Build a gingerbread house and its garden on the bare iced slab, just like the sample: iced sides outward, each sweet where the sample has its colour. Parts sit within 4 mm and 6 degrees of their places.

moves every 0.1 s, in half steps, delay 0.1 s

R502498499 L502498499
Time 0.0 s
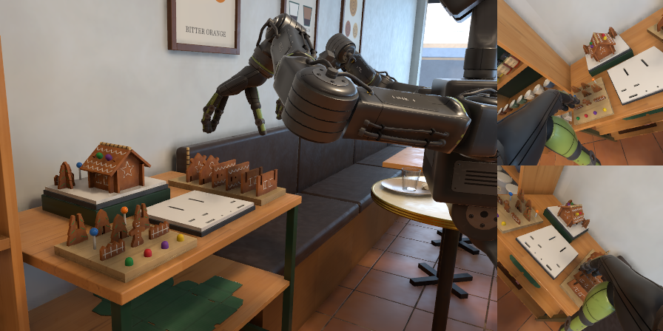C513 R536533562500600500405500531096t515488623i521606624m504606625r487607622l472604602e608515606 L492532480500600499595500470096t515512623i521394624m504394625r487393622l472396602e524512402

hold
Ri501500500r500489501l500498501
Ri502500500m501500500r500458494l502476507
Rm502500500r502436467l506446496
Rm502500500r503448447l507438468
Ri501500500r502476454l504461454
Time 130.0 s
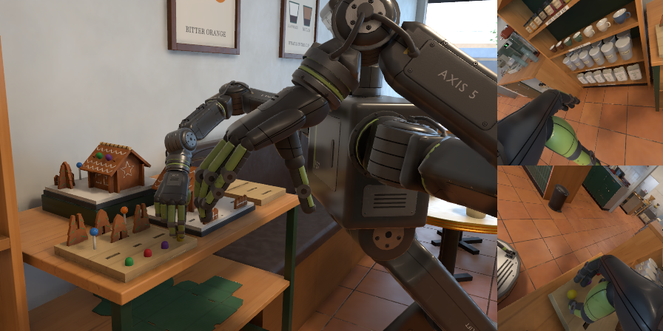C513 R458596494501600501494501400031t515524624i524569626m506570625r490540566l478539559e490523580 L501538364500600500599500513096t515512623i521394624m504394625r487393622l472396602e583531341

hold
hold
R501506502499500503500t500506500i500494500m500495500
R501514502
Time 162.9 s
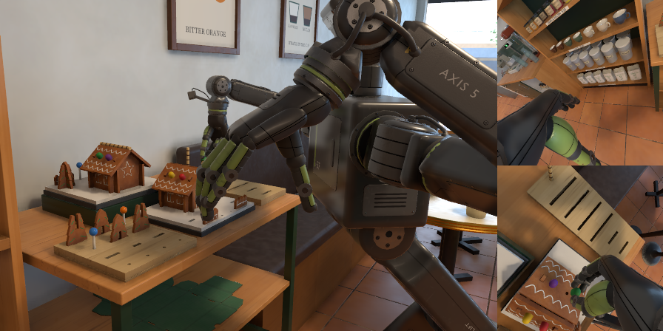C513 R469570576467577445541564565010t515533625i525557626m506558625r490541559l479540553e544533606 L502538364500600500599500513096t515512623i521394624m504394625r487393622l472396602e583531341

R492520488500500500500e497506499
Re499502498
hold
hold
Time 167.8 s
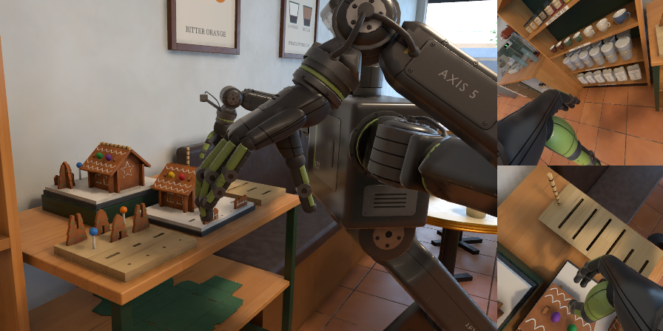C513 R466576597443570457520563575029t515525624i524569625m506569625r490540566l479539560e562539604 L502538364500600500599500513096t515512623i521394624m504394625r487393622l472396602e583531341

R494520605542500567500
R491522600540500567500
R490524598540500567500e561566461
R488526602540500567500e532594460
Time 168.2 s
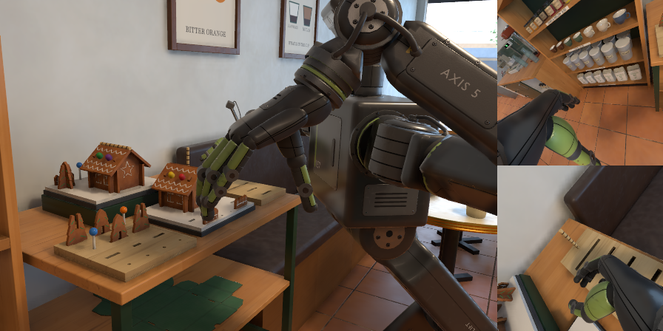C513 R463580621414544475493539592029t515525624i524569625m506569625r490540566l479539560e580549597 L502538364500600500599500513096t515512623i521394624m504394625r487393622l472396602e583531341

R484528604538500564500e499610461
R480532605536500560500
R476532596531500549500
R473526582522500536500
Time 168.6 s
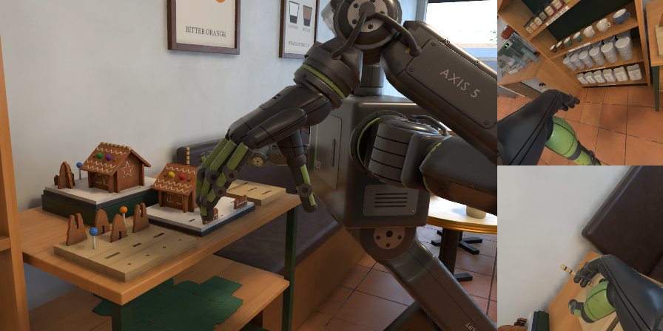C513 R459586643402510481481508598029t515525624i524569625m506569625r490540566l479539560e574570591 L502538364500600500599500513096t515512623i521394624m504394625r487393622l472396602e583531341

R468514558513500522500
R465506528
R471500510
R485496501
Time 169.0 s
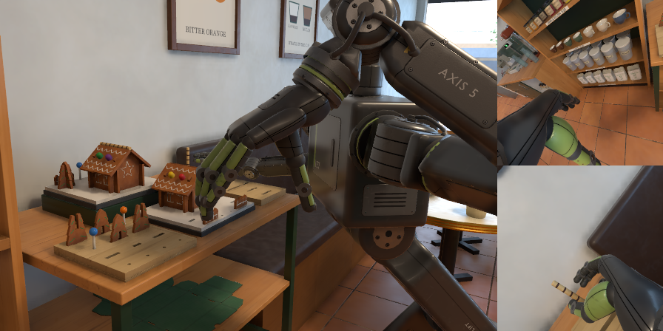C513 R453588651402502480480500598029t515525624i524569625m506569625r490540566l479539560e562572593 L502538365500600500599500513096t515512623i521394624m504394625r487393622l472396602e583531341

hold
R499498498
hold
R492500497t500504500i500495500m500495500
R480500496
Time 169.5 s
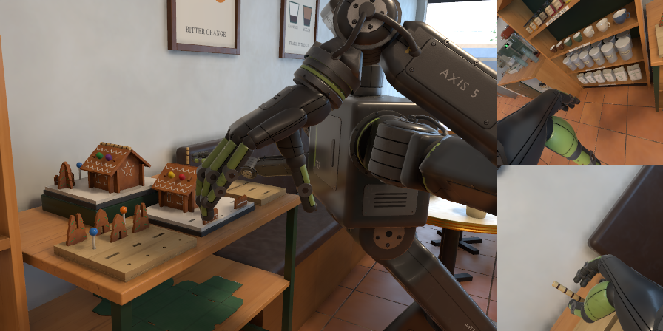C513 R452588651402502481481501598029t515525624i524569625m506569625r490540566l479539560e562573593 L502538364500600500599500513096t515512623i521394624m504394625r487393622l472396602e583531341

R475500494t500504500i500495500m500495500
R478498495502502499500t500504500i499495500m500495500
R485498496t500504500i500495500m500495500
R492500497500500500500t500504500i500495500m500495500
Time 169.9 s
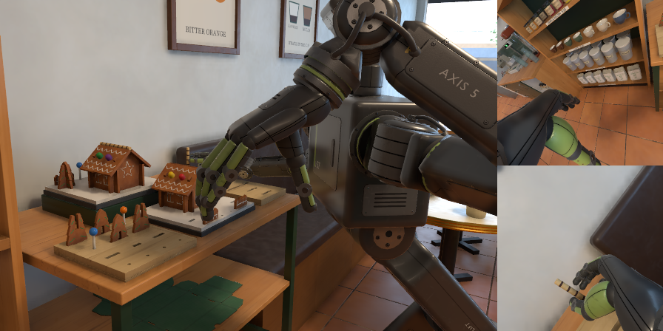C513 R448588650402502481481500598017t515530624i524562625m506562625r490540566l479539560e558574593 L502538364500600500599500513096t515512623i521394624m504394625r487393622l472396602e583531341

Rt500504500i500495500m500495500
Rt500504500i500495500m500495500
Rt500504500i500495500m500495500
Rt500499500i500494500m500497500
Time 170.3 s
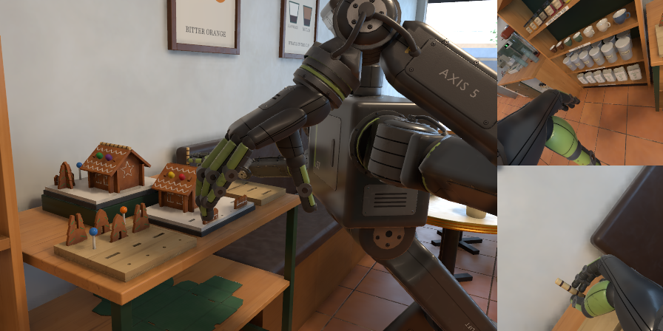C513 R447589650402502481481500598008t515533625i524557626m506557626r490540566l479539560e558574593 L502538364500600500599500513096t515512623i521394624m504394625r487393622l472396602e583531341

Rt500504499i499498499m500498499
Rt501507498m500498498r500500498l500501498
Rr500500497l501500497
Rt501509498i499497499m500497499
